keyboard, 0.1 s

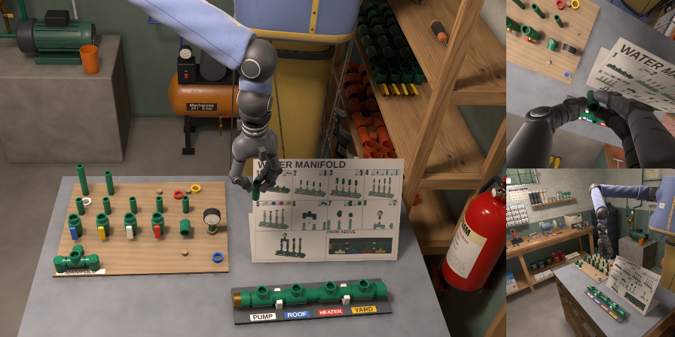R 53 981 1008, 6 100 3, 92 -6 39, 8, tips 0 -15 176, 15 15 177, -15 15 178. Base. Camera 2092, 3 68 73, 100 -5 0

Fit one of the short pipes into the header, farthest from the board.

> d17 f9 s14 x8 middle 0 -1 -1
